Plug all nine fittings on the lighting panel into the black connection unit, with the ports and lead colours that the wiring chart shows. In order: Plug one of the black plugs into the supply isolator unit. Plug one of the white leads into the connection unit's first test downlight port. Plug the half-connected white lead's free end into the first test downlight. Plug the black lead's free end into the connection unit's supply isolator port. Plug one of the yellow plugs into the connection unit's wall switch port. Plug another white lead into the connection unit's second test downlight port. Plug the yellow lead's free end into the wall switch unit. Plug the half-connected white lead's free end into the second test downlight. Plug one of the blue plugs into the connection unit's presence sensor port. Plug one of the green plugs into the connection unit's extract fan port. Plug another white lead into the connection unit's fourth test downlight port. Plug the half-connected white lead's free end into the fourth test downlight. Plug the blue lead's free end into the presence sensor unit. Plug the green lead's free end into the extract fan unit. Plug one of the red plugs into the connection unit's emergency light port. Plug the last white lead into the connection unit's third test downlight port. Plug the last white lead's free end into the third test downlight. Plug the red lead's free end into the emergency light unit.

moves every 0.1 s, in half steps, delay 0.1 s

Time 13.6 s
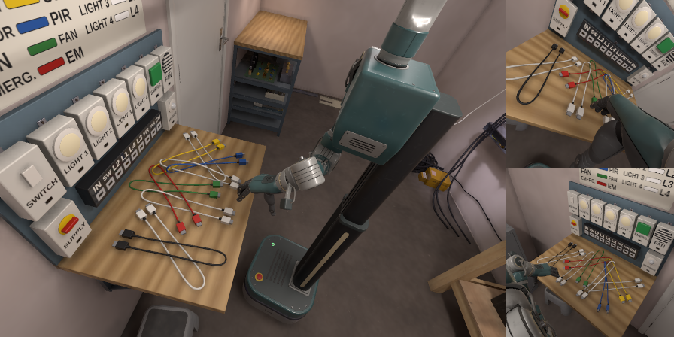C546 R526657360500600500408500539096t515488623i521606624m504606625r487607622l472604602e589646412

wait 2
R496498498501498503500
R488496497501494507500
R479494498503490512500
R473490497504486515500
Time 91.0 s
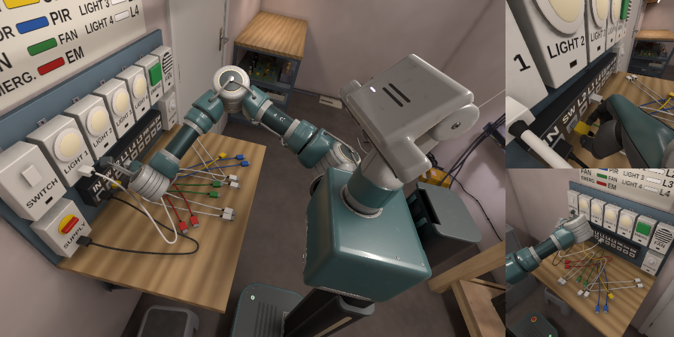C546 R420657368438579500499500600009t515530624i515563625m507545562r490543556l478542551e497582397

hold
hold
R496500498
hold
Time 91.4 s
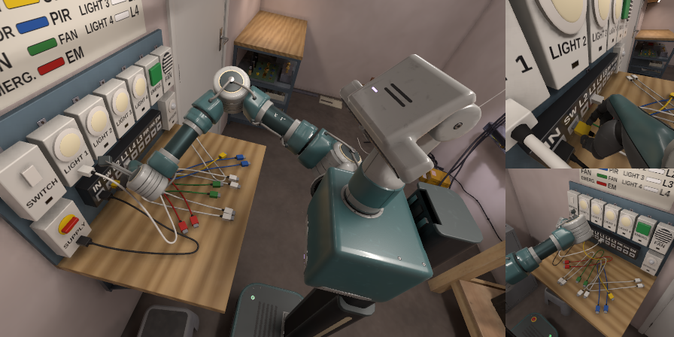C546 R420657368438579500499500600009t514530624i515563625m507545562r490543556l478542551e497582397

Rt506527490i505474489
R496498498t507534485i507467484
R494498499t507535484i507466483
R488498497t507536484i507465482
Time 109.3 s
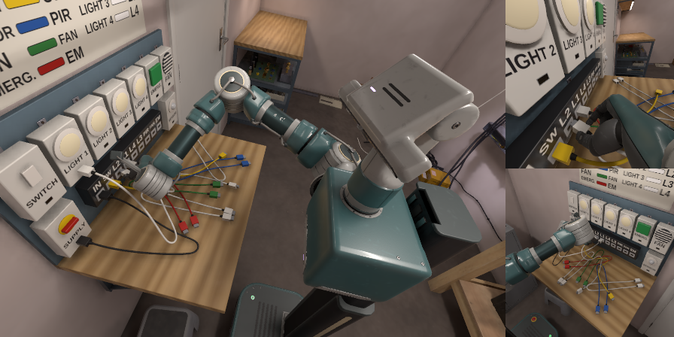C546 R424657378434574514517496599008t524532624i515562625m507545563r490543556l478542551e498583399

Rt496523491i504478491
hold
hold
Rt497523492i504477491
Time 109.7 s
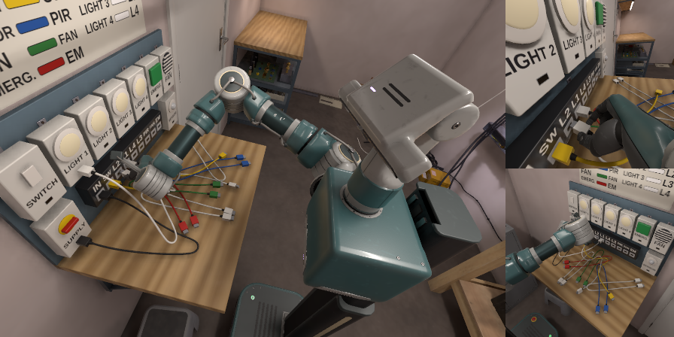C546 R424657379434574514517496599008t521532624i515563625m507545563r490543556l478542551e498583399

hold
hold
hold
hold
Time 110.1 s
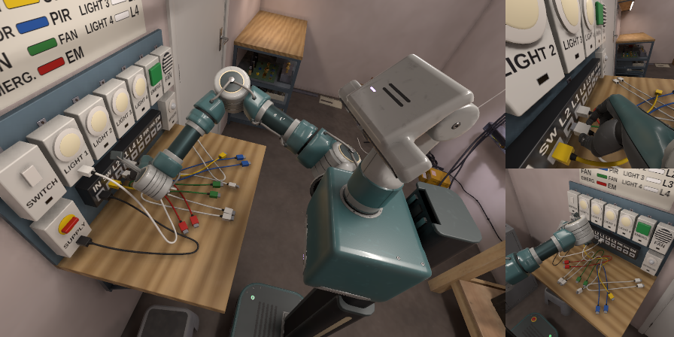C546 R424657379434574514516496599008t517531625i515563625m507545563r490543556l478542551e498583399

hold
R502500496501498498500
R503500497503496499500
R503500499503494497500
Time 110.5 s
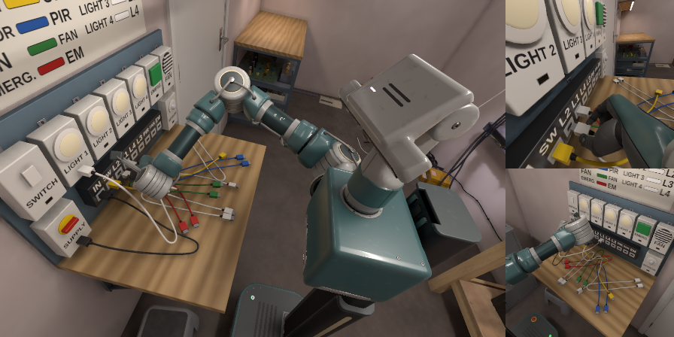C546 R424657378434574514516495599008t517531625i515563625m507545563r490543556l478542551e498583399

R503498499506494496500
R501498498506492496500
R502500496506492496500
R503500499505492498500
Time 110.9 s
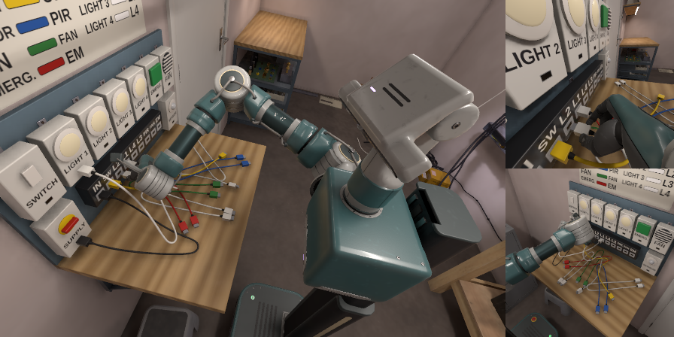C546 R424657379436575513510492599008t517531625i515563625m507545563r490543556l478542551e499582399

R503500499505492498500t500524491i504476491
R503500499505494498500
R501500498505496498500
R502498496
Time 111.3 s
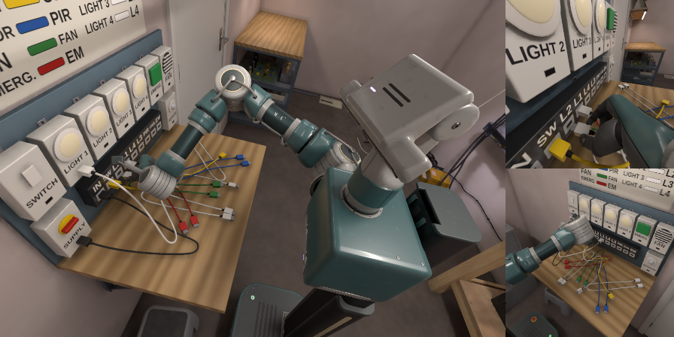C546 R425657379437576513505488599008t515531624i515563625m507545563r490543556l478542551e499582399

hold
hold
hold
hold
hold
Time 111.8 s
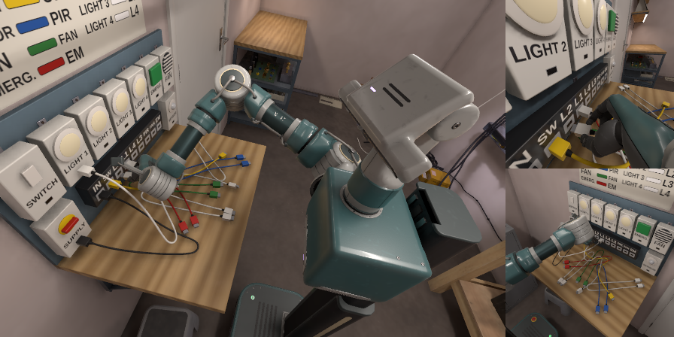C546 R425657379437576513505487599008t514531624i515563625m507545563r490543556l478542551e499582399

R501498498497502501500
R501498498497504501500
R501498498497506503500
R502498496495506502500
R502498496494506504500
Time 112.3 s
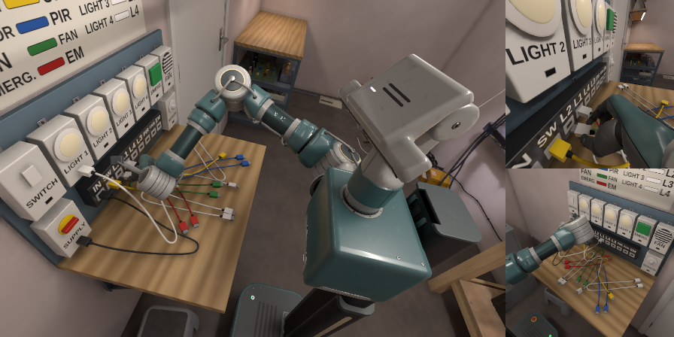C546 R424657379436576513508489599008t514531624i515563625m507545563r490543556l478542551e499582399

R501498498494508504500
R501500498494508504500
R502500496494508504500
R502498496496508505500
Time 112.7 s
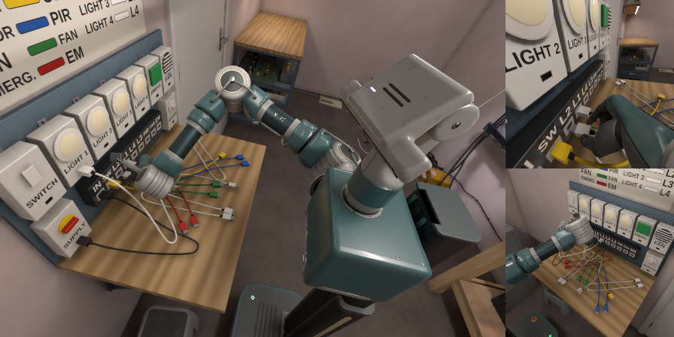C546 R424657379435575513513494599008t514531624i515563625m507545563r490543556l478542551e498583399

R502496496496508505500
R502498496494506504500
R503498499494506504500
R503498499497506503500
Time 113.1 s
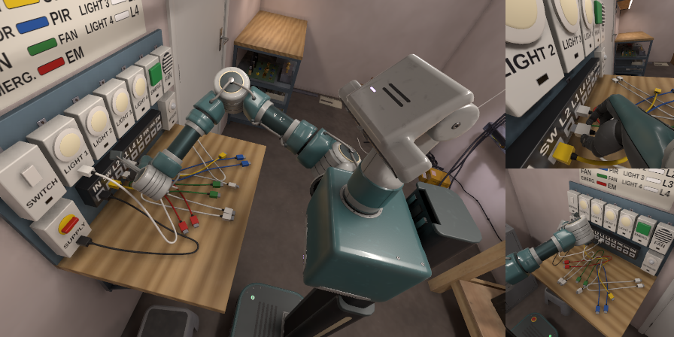C546 R424657378434574514518498598008t514531624i515563625m507545563r490543556l478542551e498584400

R501498498498506504500
hold
hold
hold
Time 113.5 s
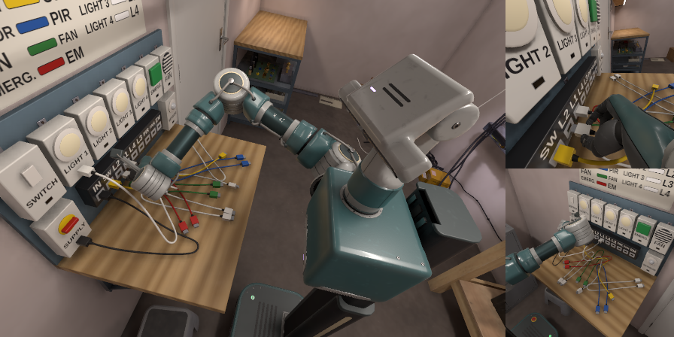C546 R424657379433573515522500598008t514531624i515563625m507545563r490543556l478542551e498584399

Rt504523491
hold
R501498498
R496498498
R494498498498502499500
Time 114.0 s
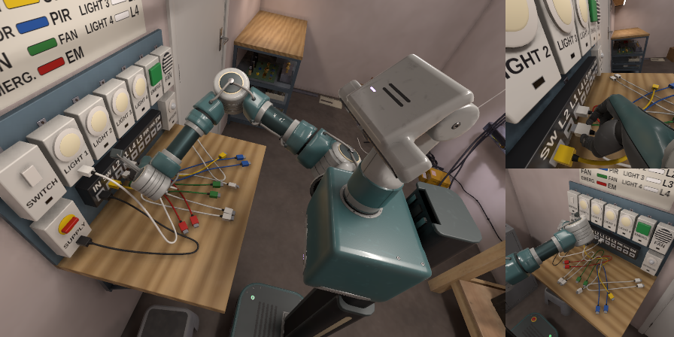C546 R424657379433573515522500598008t515531624i515563625m507545563r490543556l478542551e498584399

R494498498
R494498499
R491498500
R492500499
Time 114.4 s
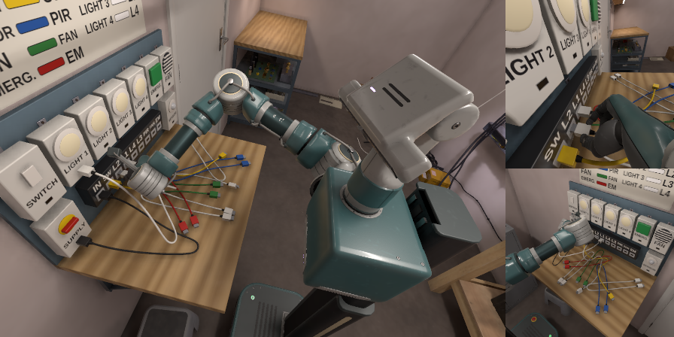C546 R422657379433573515523501597008t515531624i515563625m507545563r490543556l478542551e497584399

hold
R496500498
hold
hold
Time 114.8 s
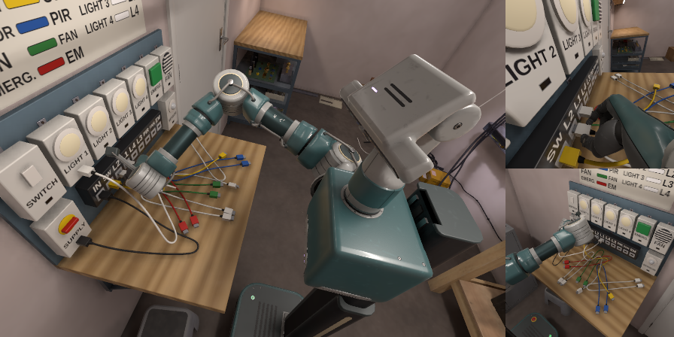C546 R422657379433573515523501597008t514531624i515563625m507545563r490543556l478542551e497585398

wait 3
R496500498t506533486i507467484
R494500499t506535484i507465482
R491502496t506536483i507464481
R488502493
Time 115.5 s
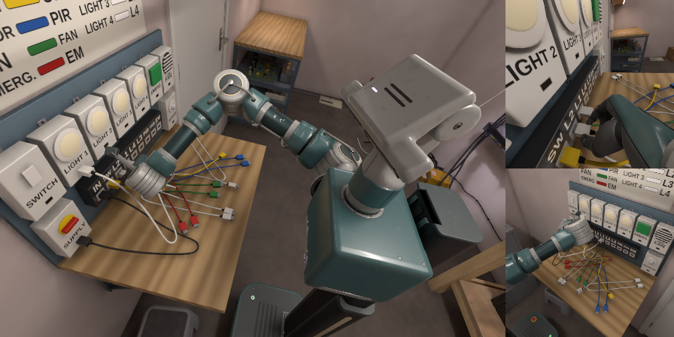C546 R421657379433573515523501597008t514532624i515563625m507545563r490543556l478542551e497585398

R483500488
R480500487
R474500484i507463481
R470502483
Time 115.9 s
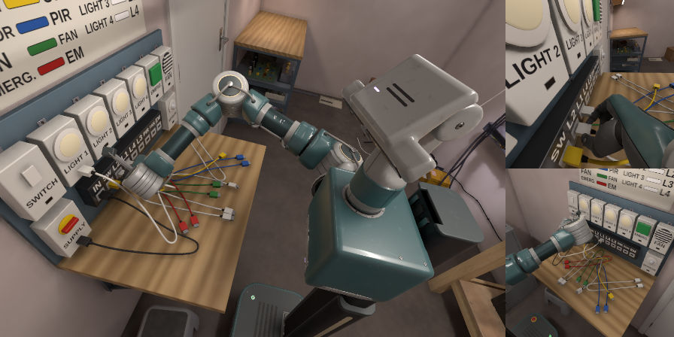C546 R420656378434573516524500597007t513534623i515565625m507545563r490543556l478542551e496586396

R473502482
R478500482
R477502483
Rt508528486
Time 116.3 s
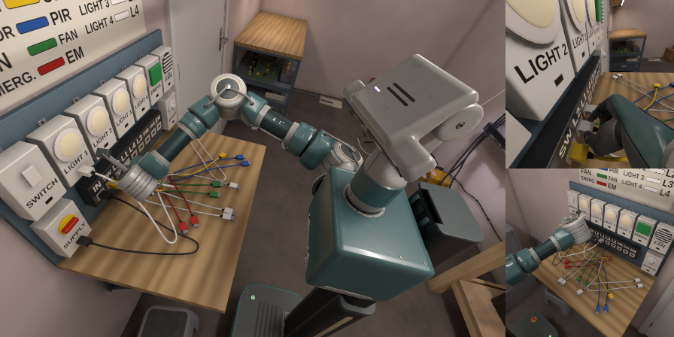C546 R418656377434573517525500597003t511540621i514571626m507545563r490543556l478542551e494586393

R488502493
R497502503
R502502510
R508500512
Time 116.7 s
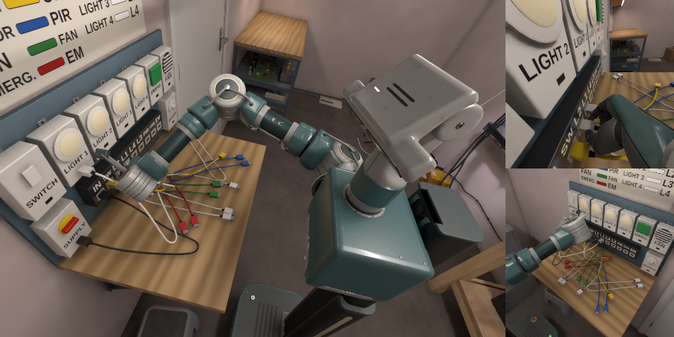C546 R418657377434573516524500597003t511542621i514573626m507545563r490543556l478542551e495586395

R507500509
Rt507529484i507457481
R501500503t507530485i507459482
hold
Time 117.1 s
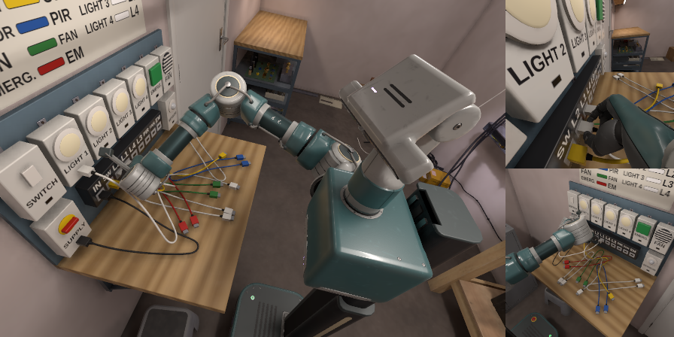C546 R418657378433573515523501597005t512537622i516568626m507545563r490543556l478542551e496585397

Rt505524490i504469489
R501500498t502509497i502489498
R502496494t500500499i499501500
R508488492t499500499i494503499
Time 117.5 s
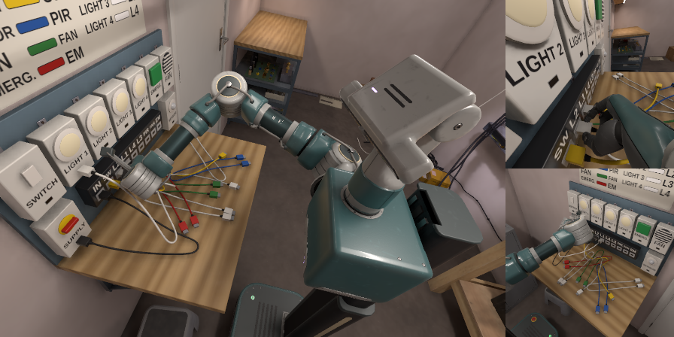C546 R419657378433573515523501597006t513535623i521568627m507545563r490543556l478542551e496585397

R526482491t500500499i498503499
R553470494500506500500t500499500i498502500
R574462501500514500500t500497500i499502500m500500501
R589464521501534498500t501493501i499499500m500499505r500497503l500499501
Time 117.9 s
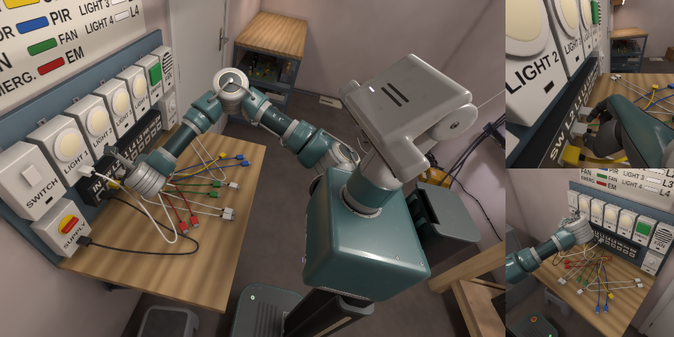C546 R426652378434573517525501597009t512535622i516572626m507545563r490543556l478542551e499581400

R600474541499554497500t502493501i499496499m500499506r500498506l501498505
R602482555499566497500t502495501m500500506r500499505l500498504e517488521
R600488561501570498500t502497501m500500506r500500507l501499506e518478514
R597496564501572498500m500500502e518472510
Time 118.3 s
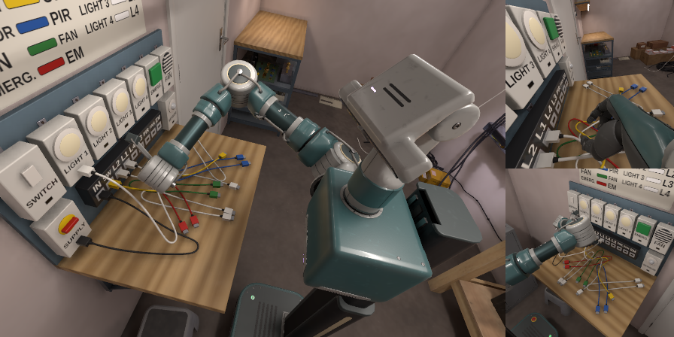C546 R446647388445574539558501581014t514528623i515569625m507545569r490541561l478540555e503578404

R591504566498572499500i500499500m500500502r500500504l501499504e521488522
R583514569498572499500m500500502l500500502e522510534
R576524570498572499500i500499500m500499503r500500501
R569532572501572498500m499500502
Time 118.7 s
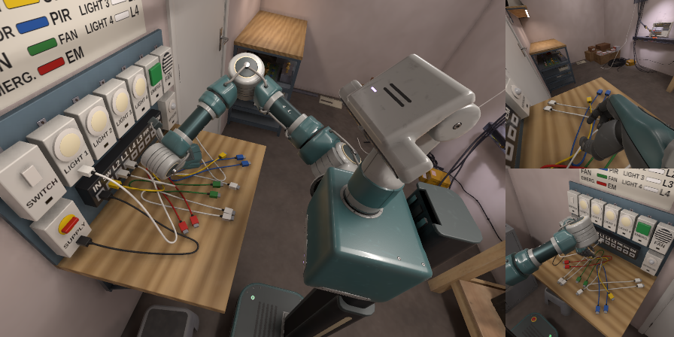C546 R465649402470574560590501543015t515527624i515568625m507544573r490540566l479539559e508578411

R561538570500568500500m499500501
R554544567500564500500
R547548566498562499500
R541552566498560499500
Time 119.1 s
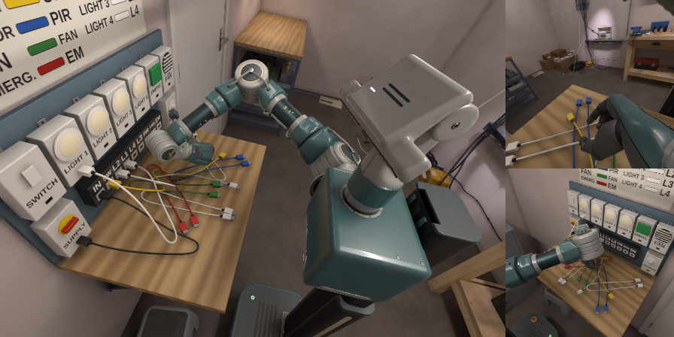C546 R478657417501574567600501497015t515527624i515568625m506544574r490540566l478539559e514586419

R536554563499556502500
R533556560501552503500
R528552556499548502500
R520542544499536502500
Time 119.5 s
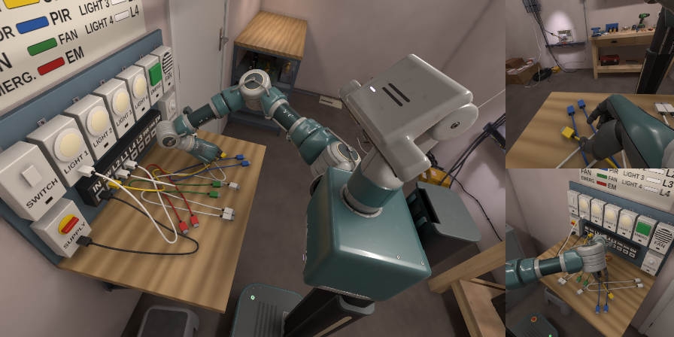C546 R486669430527575561591502458015t515527624i515568625m506544574r490540566l478539559e517595424

R513528530500524500500
R508512512500512500500
hold
hold
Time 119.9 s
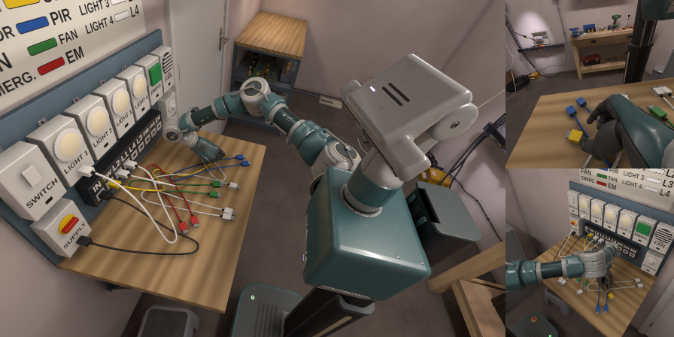C546 R489674436536575555583501444015t515527624i515568625m506544574r490540566l478539559e518599424

hold
hold
R503506503497500503500
R506514511494500504500
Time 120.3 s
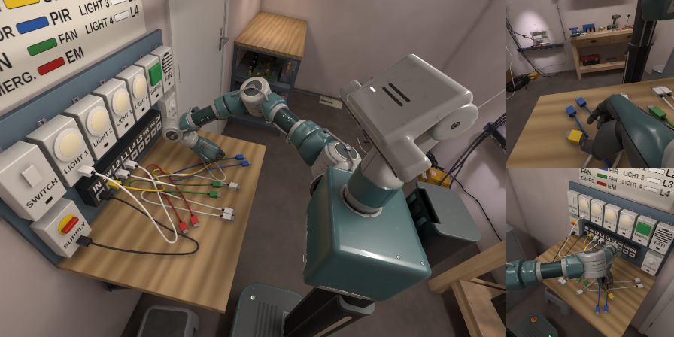C546 R489674436535576555583502445015t515527624i515568625m506544574r490540566l478539559e518599425

R510524522489498506500
R511532524487498505500
R510532517489498504500
R506524507
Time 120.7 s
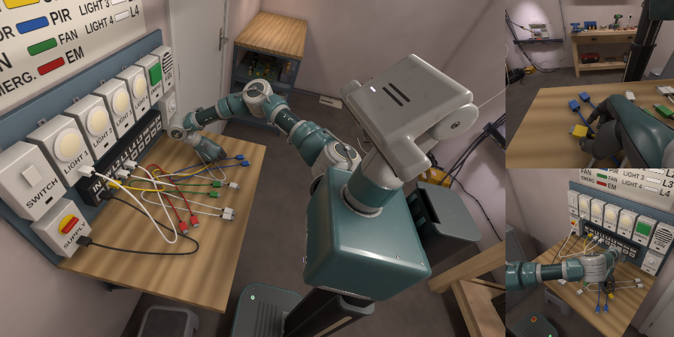C546 R490681440532581549584500445015t515527624i515568625m506544574r490540566l478539559e520602426

R504512500
hold
hold
hold
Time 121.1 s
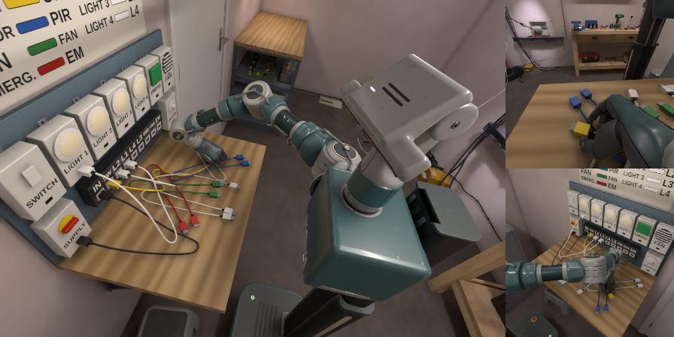C546 R491683441532581549584500446014t515527624i515567625m506544574r490540566l478539559e521603426

Rt500504500i500495500
hold
Ri500495500
Rt500499500i500498500
Rt501513496i502485495m500500499r500500499l501500499
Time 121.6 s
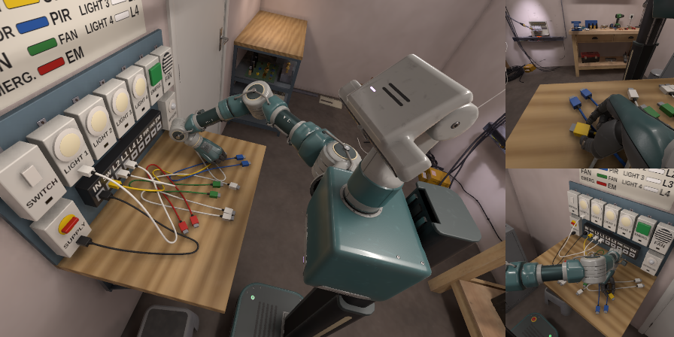C546 R491683441532581549584500446011t515528624i515564626m506544574r490540566l478539559e521602426

Rt503528490i505472488m500500497r500500497l501500497
Rt505537483i507464481
Rt505536484m500500497r500500497
R501492498i507466482m500500497r500500497l500500498
R501476498m500500497l500500498
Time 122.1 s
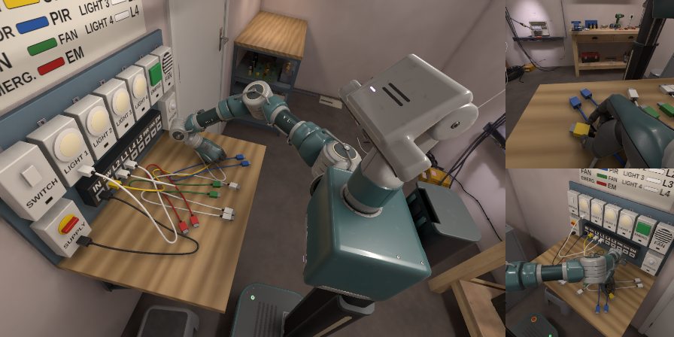C546 R491683441532581549584500446007t515531624i516562625m506544571r490540563l479539556e521602426

R499452493500498500500t505536484i507465482m500500497r500500497l500501498
R496426483500494500500
R489408469500486500500t505536483m500500497r500501497l500501498
R482398451503478499500
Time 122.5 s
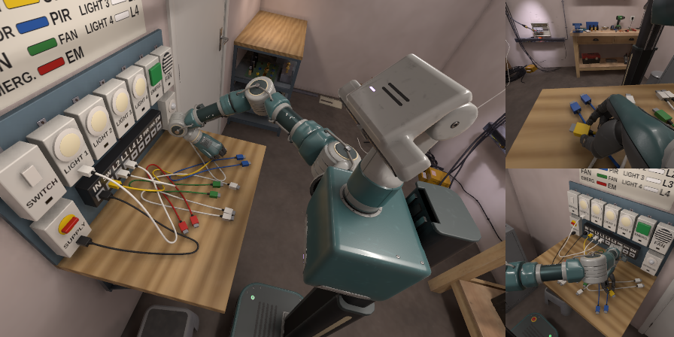C546 R490671439530582550586500448007t515531624i515562625m506544567r490540560l479540554e523595428

R477394438503470499500m500500497r500501498l500501498e487426479
R473394432501468498500e477408464
R471396426501466498500m500501498r500501498l500501498e471404450
R467406420503466499500e468414443
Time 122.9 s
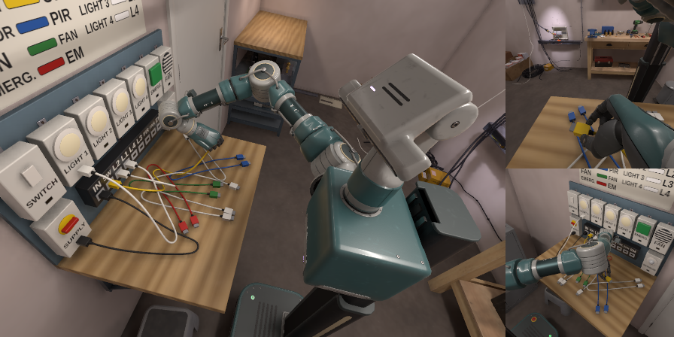C546 R484650427519581555595500468007t515531624i515562625m506544564r490541557l478541552e520578422

R464416412503464499500e465424435
R461426404503464499500m500500499r499502499e463434429
R458436397503464499500e462446422
R455444393503464499500e462454418
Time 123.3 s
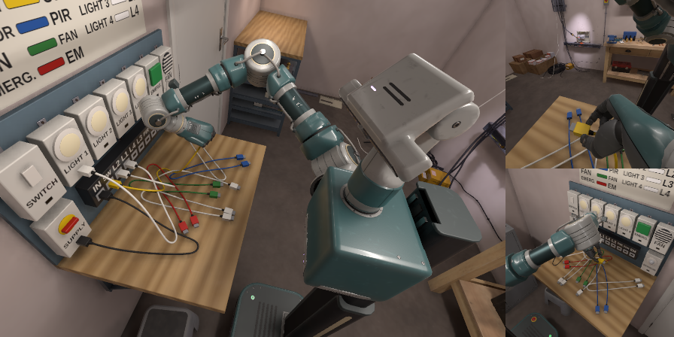C546 R475633409504580560600500493008t515531624i515562625m506545563r490543556l478542551e513563407

R455450393501464498500e463460414
R455452393500464500500e467462411
R454454391502464501500e472468409
R453460388502462501500e473478407
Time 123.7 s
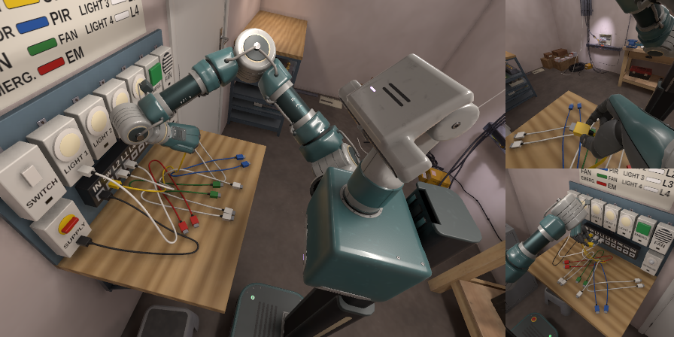C546 R464623387489579560598499519008t515531624i515562625m506545563r490543556l478542551e506555389

R451470387502460501500e474488410
R451480387502460501500e475496413
R451488387502460501500
R450494384501460503500
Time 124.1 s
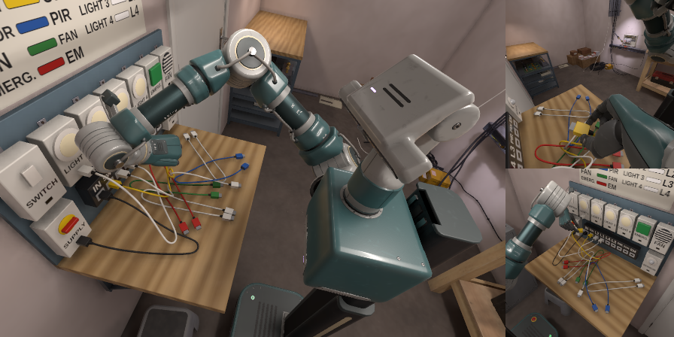C546 R453618364473578556589499545008t515531624i515562625m506545563r490543556l478542551e501554370

R450496384501458503500e475524422
R447498386501454503500e476532429
R445504395501450503500e476540446
R446514413499446502500e473546471
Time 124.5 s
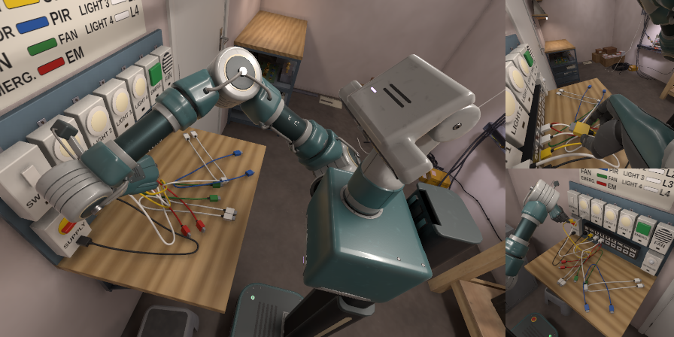C546 R441617340456578545571499570008t515531624i515562625m506545563r490543556l478542551e496560355

R445522437499442502500e472550499
R444530454499438502500e474552524
R439530469500442504500e474558535
R436524481500452504500e478556532
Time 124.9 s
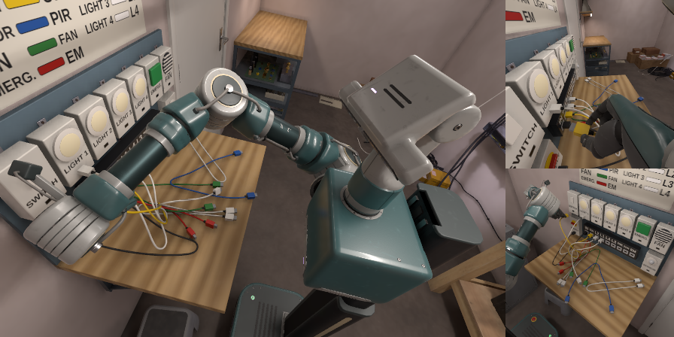C546 R429622327442578524537499593008t514531624i515562625m506545563r490543556l478542551e491570357

R438516493498468504500e482552522
R450508500e486544511
R470502504499496502500e489534504
R488498503
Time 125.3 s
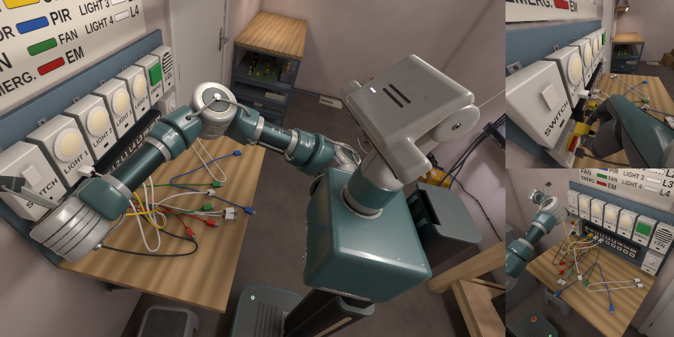C546 R417625325437577512519501598008t514531624i515562625m506545563r490543556l478542551e488579360

R499498502
hold
hold
hold
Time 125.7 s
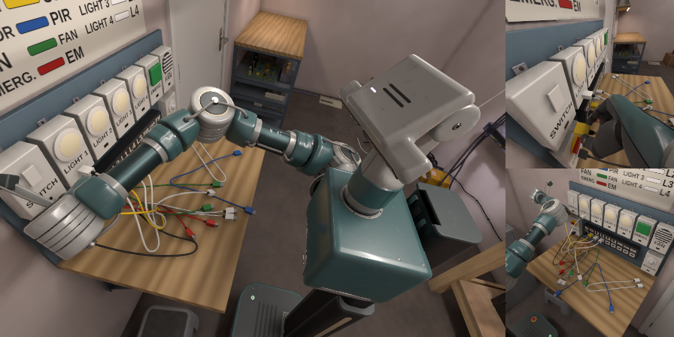C546 R416625325437577512519500598008t514531624i515562625m506545563r490543556l478542551e488579360

hold
R500498500499500497500t505533485i507466483
R498498499499500493500t505530487i506469485e497510497
R496498500500500491500t505528489i506471487e495518496
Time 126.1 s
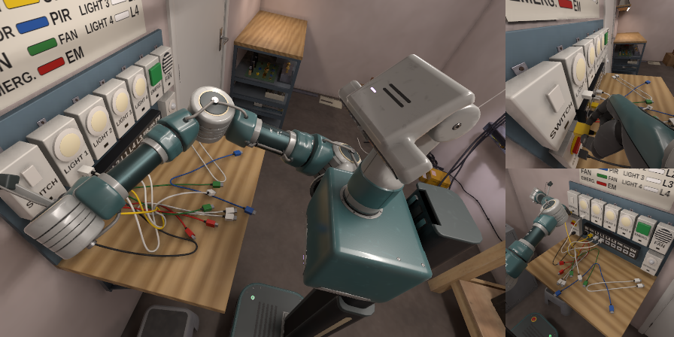C546 R415625326438578511519501598008t514531624i515562625m506545563r490543556l478542551e487580360

R496500500498500488500t504527490i505472488
R495498502498500488500t504526490i505473488
R497496501500500491500t504525491i505474489
hold
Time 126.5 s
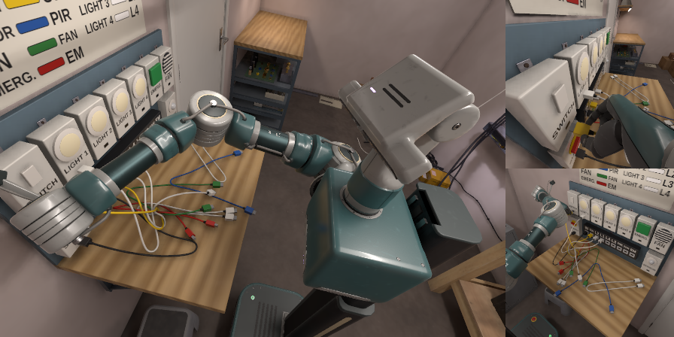C546 R414625326444582511519500598008t514531624i516562625m506545563r490543556l478542551e487581359

Rt504524491
Ri504475490
hold
hold
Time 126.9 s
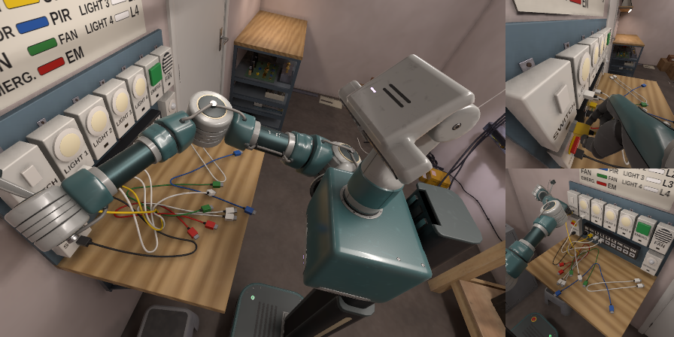C546 R414625326445583511519500598007t513531624i525561625m506545562r490543556l478542551e487581359

R503500499t509523492i490478490
Rt513521492i489479489
Rt516521492i491477488
Rt517522492i496476488
